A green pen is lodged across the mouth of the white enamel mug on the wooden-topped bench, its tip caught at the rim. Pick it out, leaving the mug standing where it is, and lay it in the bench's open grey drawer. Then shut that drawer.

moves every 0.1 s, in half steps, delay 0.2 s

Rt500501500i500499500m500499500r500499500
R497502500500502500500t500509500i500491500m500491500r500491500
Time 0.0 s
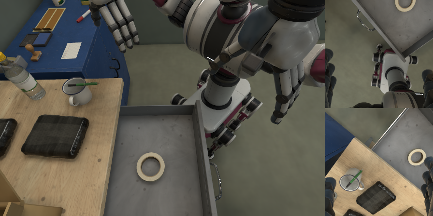C557 R465569357500600500571500430126t500425645i523574647m500574647r477574647e457542430 L540565303500600500429500570126t500576645i523426647m500426647r477426647e611541291

R494506501500504500500t500512500i500488500m500488500r500488500
R487514500500508500500t500511500i500489500m500489500r500489500
R480522499501514498500t500508499i500490499m500490499r500490499
R473532498501520498500t500507499i500489499m500489499r500489499
R464540499500524497500t500506500i500489500m500489500r500489500
R460542498500526497500t500507500i500488500m500488500r500488500
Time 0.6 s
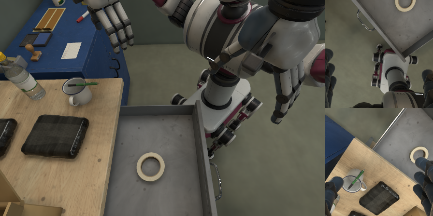C557 R463572357500600501567500426105t500437646i523560647m500560647r477560647e456543431 L540565303500600500429500570126t500576645i523426647m500426647r477426647e611541291

R457544499501528498500t500507500i500487500m500487500r500487500
R458544497501530498500t500508500i500488500m500488500r500488500
R457546499500530497500t500509500i500495500m500495500r500495500
R457544499500528497500t500510499i500495500m500495500r500495500e482524506
R459544500501528498500t500510500e483522502
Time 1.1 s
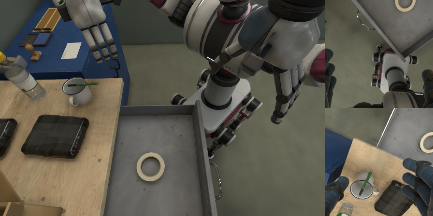C557 R453583357503600501547500412078t500446645i523541646m500541646r477541646e452547432 L540565303500600500429500570126t500576645i523426647m500426647r477426647e611541291

R460546498501528498500t500511500e483524505
R459544500500528500500t500502500i500498500m500498500r500498500
R459546500501528498500t500510499i500493499m500493499r500493499
R458544497501528498500t500502500i500499500m500499500r500499500
R463538498500526497500t500511499i500496500m500496500r500496500
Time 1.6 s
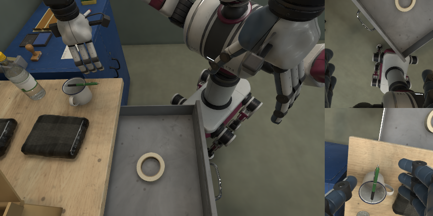C557 R442595357505600501523500403061t500458645i523537647m500537647r477537647e448553433 L540565303500600500429500570126t500576645i523426647m500426647r477426647e611541291

R469532500498522499500t500501500i500503500m500503500r500503500
R477526499500516500500
R486516499500510500500t500497500i500503500m500503500r500503500
R493508499500506500500
hold
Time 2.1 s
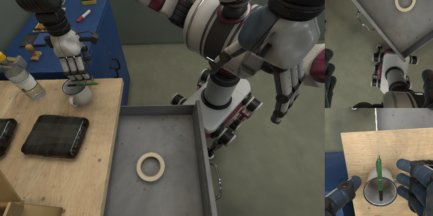C557 R433604356507600500502500400053t500464645i523535646m500535646r477535646e446557433 L540565303500600500429500570126t500576645i523426647m500426647r477426647e611541291

hold
hold
R501510498t500505500i500495500m500495500r500495500
R503522500t500512500i500488500m500488500r500488500
R503538500500498500500
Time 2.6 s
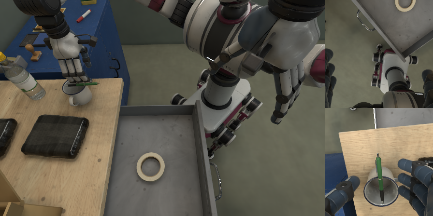C557 R432605356507600500499500400056t500462645i523536646m500536646r477536646e445557433 L540565303500600500429500570126t500576645i523426647m500426647r477426647e611541291

R503548500t500502500i500499500m500499500r500499500
R502546501t500510498i500495499m500495499r500495499e488520506
R500538500t500502500i500499500m500499500r500499500e491520505
R500528500t500510498i500494499m500494499r500494499
R500518500t500501501i500498501m500498501r500498501
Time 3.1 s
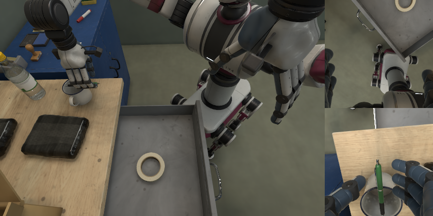C557 R433616356507600500500500400035t500473644i523526646m500526646r477526646e444561434 L540566303500600500429500570126t500576645i523426647m500426647r477426647e611541291

R502512501t500505499i500498500m500498500r500498500
Rt500512496i500493499m500493499r500493499
R500502500t500499501i500499500m500499500r500499500
hold
hold
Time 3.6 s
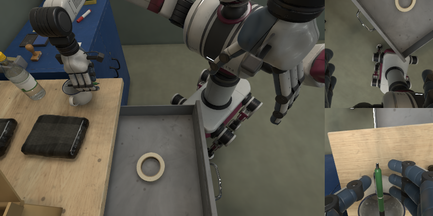C557 R433619356507600500500500400021t500482643i523521646m500521646r477521646e443563435 L540566303500600500429500570126t500576645i523426647m500426647r477426647e611541291

Rt500503501i500496501m500496501r500496501
Rt500504500i500496500m500496500r500496500
Rt500505500i500495500m500495500r500495500
Rt500505500i500495500m500495500r500495500
Rt500505500i500495500m500495500r500495500
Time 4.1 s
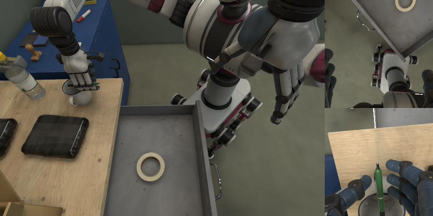C557 R433619356507600500500500400020t500481645i523519647m500519647r477519647e443563435 L540565303500600500429500570126t500576645i523426647m500426647r477426647e611541291

Rt500505500i500495500m500495500r500495500
Rt500505500i500495500m500495500r500495500
Rt500505500i500495500m500495500r500495500
Rt500499500i500495500m500499500r500495500
Rt500502499i500499499m500498499r500499499
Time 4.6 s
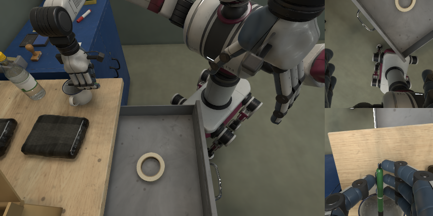C557 R433619356507600500500500400009t500486645i523512647m500513647r477512647e443563435 L540565303500600500429500570126t500576645i523426647m500426647r477426647e611541291

R506496499t500505498i500499499m500497499r500498499
R513492500t500509497i500498499m500496499
R520482501t500508497r500497499
R526474500i500497499m500495498
R526466500
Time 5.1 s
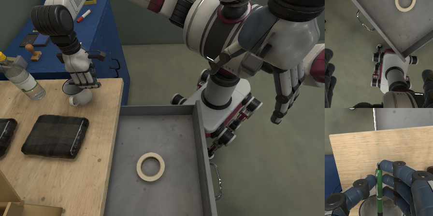C557 R434618356507600500500500400006t500488645i523511647m500512647r477511647e443562435 L540565303500600500429500570126t500576645i523426647m500426647r477426647e611541291

R526464500
R518472500
R511482499
R504492501
hold
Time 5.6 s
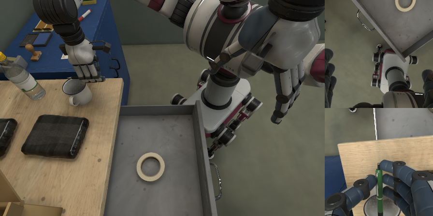C557 R440610356507600500500500400006t500488645i523510647m500512647r477511647e445558435 L540565303500600500429500570126t500576645i523426647m500426647r477426647e611541291

R500498500
hold
hold
R509504495
R523510485497500500500
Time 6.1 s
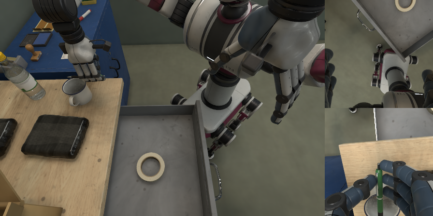C557 R441610356507600500500500400006t500488645i523510647m500512647r477511647e445557435 L540565303500600500429500570126t500576645i523426647m500426647r477426647e611541291

R542516470493500502500e500500487
R558522457490500502500e501502477
R571526447489500501500e504498467
R579532441489500501500e509492464
R582532441487500503500e511492455
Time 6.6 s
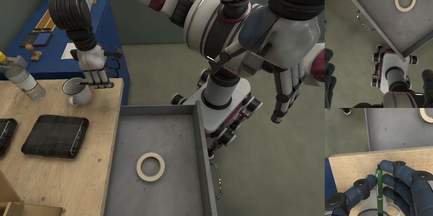C557 R451613349506600495500495400006t500488645i523510647m500512647r477511647e446557432 L540565303500600500429500570126t500576645i523426647m500426647r477426647e611541291

R585538446490500502500e511496452
R583546449492500501500e514496445
R580554452496500502500e518500437
R578560458
R576568464502500501500
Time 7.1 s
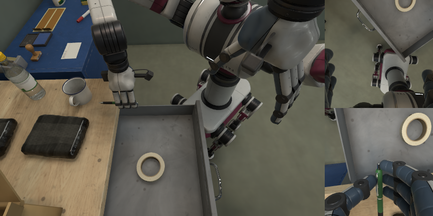C557 R472624335503599488500488401006t500488645i523510647m500512647r477511647e449555420 L540566303500600500429500570126t500576645i523426647m500426647r477426647e611541291

R571576470504500501500
R567582475509500502500e528520422
R565584481510500503500e530526422
R562584484512500502500e532532423
R555588486510500500500e533536428
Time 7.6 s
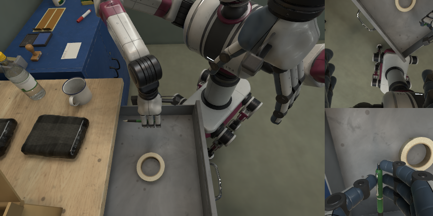C557 R491643327501600493500493400006t500488645i523510647m500512647r477511647e456558400 L540565303500600500429500570126t500576645i523426647m500426647r477426647e611541291

R547592487507500501500e528544435
R529592493504500501500e519548448
R514588499e509546464
R504568498e506534477
R502550501e501526486
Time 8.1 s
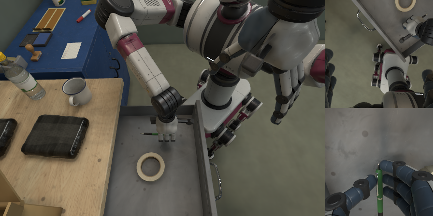C557 R502666324500600501500501400006t500488645i523510647m500512647r477511647e463568382 L540565303500600500429500570126t500576645i523426647m500426647r477426647e611541291

R500534500
R500522500t500504499i500498499r500497499
R498512499t500501500i500499500m500498500r500499500
Rt500499500i500501500m500501500r500501500
R499504502t500498500i500503500m500503500r500503500
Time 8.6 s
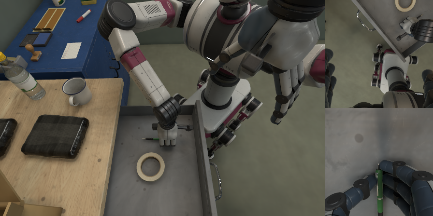C557 R502677324500600500500500400006t500488645i523510646m500511647r477511647e464575378 L540565303500600500429500570126t500576645i523426647m500426647r477426647e611541291

Rt500497500i500504500m500504500r500504500
Rt500495500i500505500m500505500r500505500
Rt500492500i500507500m500507500r500507500
Rt500491500i500507500m500507500r500507500
Rt500491501r500507501
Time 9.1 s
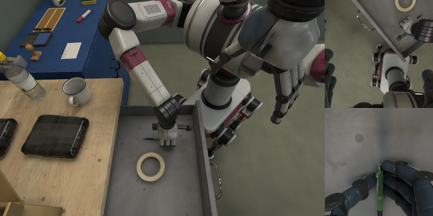C557 R502677324500600500500500400010t500486644i523514646m500514646r477514646e464575378 L540565303500600500429500570126t500576645i523426647m500426647r477426647e611541291

R500496500t500493501i500505501m500505501r500505501 L501506498499502502500t500491500i500509500m500509500r500509500
R500488500t500496501i500503501m500503501 L504518495499504504500t500488500i500512500m500512500r500512500e508522481
R500468500t500504500i500498500m500498500r500498500 L510542490497510510500t500489500i500511500m500511500r500511500e523542465
R500444500t500508498i500495499m500495499r500495499 L518570484495518516500t500491499i500511499m500511499r500511499e545564454
R500424503t500502500i500498500m500497500r500498500 L526590480494522521500t500493500i500511500m500511500r500511500e560582451
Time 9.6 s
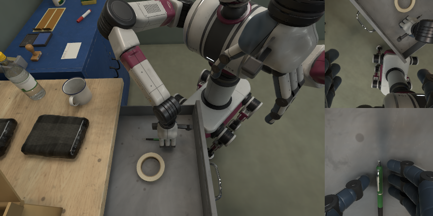C557 R502675324500600500500500400026t500477645i523521647m500521647r477521647e464574378 L541568302498600499430499572113t500567645i523436647m500436647r477436647e612543290

R502412510t500502500i500498500r500498500 L529602477492526522500t500494500i500511500m500511500r500511500e574592457
R499406517t500498501i500501500r500501500 L529606474491526524500t500494500i500512500m500512500r500512500
R500404528e493452543 L527608476490526525500t500493500i500512500m500512500r500512500
R500408538 L529608477491528526500t500492499i500512500m500512500r500512500
R500414547 L530608476493528525500t500491499i500512500m500512500r500512500
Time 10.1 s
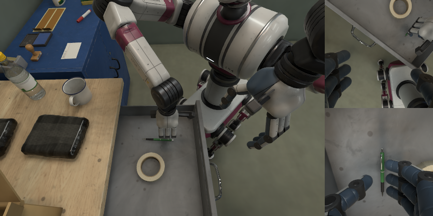C557 R502654326500600500500500400019t500481645i523518646m500518647r477518646e463563385 L547593297478597494448493585088t500557646i523452647m500452647r477452647e628564279

R501424550 L529610474491526524500t500490500i500512500m500512500r500512500
R501434550e488468552 L529610474491526524500t500490500i500510500m500510500r500510500
R500448541 L529608474491528524500t500489500i500505500m500505500r500505500
R500466528 L529608474493528525500t500490500i500504500m500504500r500504500
R500482513 L529610474491526526500t500488500i500502500m500502500r500502500
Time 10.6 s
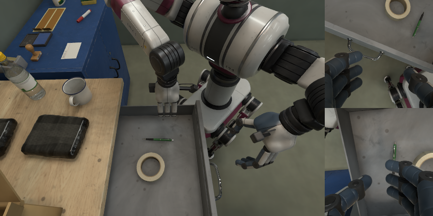C557 R502634339500600499500499400020t500481645i523518646m500518647r477518646e460551400 L554621290456589495473492596059t500545645i523469647m500469647r477469647e653589282

R501494506 L530610473490526525500t500498500
R499498502 L527610473490526525500t500491499i500506499m500506499r500506499
L526612472491524524500t500495500i500501500m500501500r500501500
L519610477494520521500t500491498i500504499m500504499r500504499
L507604482496516515500t500498500i500498500m500498500r500498500
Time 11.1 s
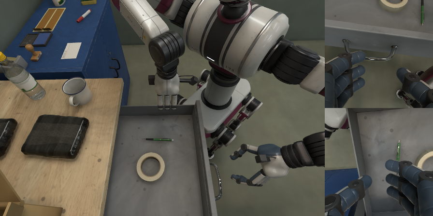C557 R502630341500600500500500400020t500481645i523518646m500518647r477518646e460549404 L560650284436577502499496600044t500534645i523473646m500473646r477473646e673608301

L496586489496510507500
L492560494t500501501
L495532496
L498512499
hold
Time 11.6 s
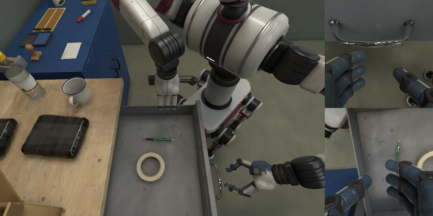C557 R502630341500600500500500400020t500481645i523518646m500518647r477518646e460549404 L560671281430571507509500600041t500531645i523472646m500472646r477472646e675610303

hold
L492500501499500502500
L480500499
L463502501500498503500
L446502500502498504500
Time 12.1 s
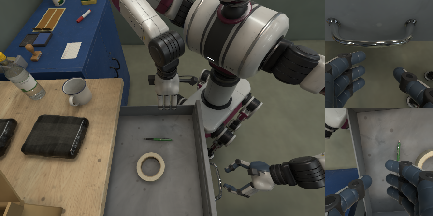C557 R502630341500600500500500400020t500481645i523518646m500518647r477518646e460549404 L559672281429570506509500600041t500531645i523472646m500472646r477472646e674609301

L420500500499498507500i500498501
L402500500499498507500
L391500501500498510500i500497502
L386500500500498510500i500496502
L383500500500498510500
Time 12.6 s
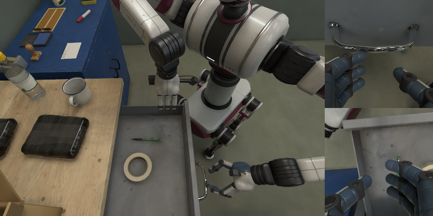C557 R502630341500600500500500400020t500481645i523518646m500518647r477518646e460549404 L542672281426567505506500600041t500531645i523473646m500472646r477472646e661603287

L382500502500498510500i500495502
L381500504500496510500
R500500500 L382500502500496510500i500495501
L383500500501496511500i500495501
L385500499500496510500
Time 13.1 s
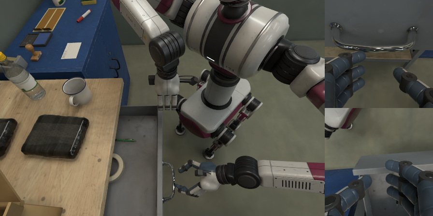C557 R502630341500600500500500400020t500481645i523518646m500518647r477518646e460549404 L513673281420561503504500600041t500531645i523472647m500472646r477472646e633603272

L386500500500496510500e410548493
L386498500498496512500e410548499
L388498499498498512500i500495501e409542503
L392498500498498509500e410534509
L403496498498498506500
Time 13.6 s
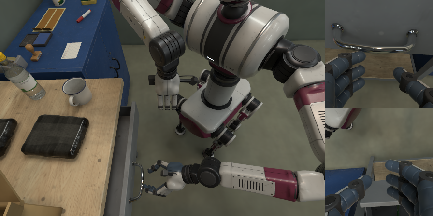C557 R503630341500600500500500400020t500481645i523518646m500518647r477518646e460549404 L483673281415553501501500600041t500531645i523472647m500472646r477472646e609614268

L420496500499498504500i500494500
L439496499
L453496498
L467496499
L477496499
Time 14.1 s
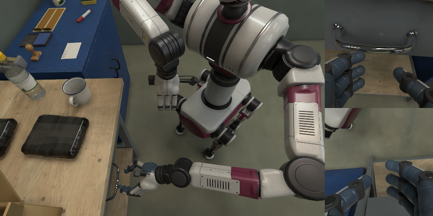C557 R502630341500600500500500400020t500481645i523518646m500518647r477518646e460549404 L462674281414550500500499600041t500531645i523471646m500472646r477472646e588618271

L488496498
Li500501500
Li500504500
hold
hold
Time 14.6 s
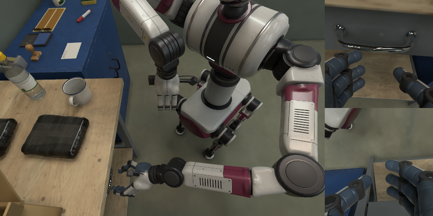C557 R502630341500600500500500400020t500481645i523518646m500518647r477518646e460549404 L458673281413550500500500600041t500531645i523467647m500472646r477472646e583617272

hold
hold
L500500500
Lt500501500m500499500r500499500
L507498501t500509500i500492500m500490500r500490500
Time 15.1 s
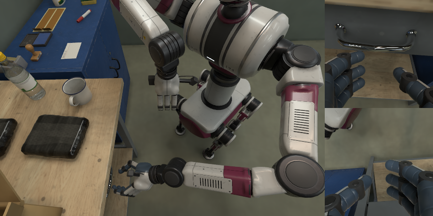C557 R502630341500600500500500400020t500481645i523518646m500518647r477518646e460549404 L458673281413550500500500600041t500531645i523470647m500472646r477472646e583618272

L520498501t500514500i500487500m500485500r500485500
L544494500
L570490500
L585488500m500497500r500497500
L588486500
L574488501
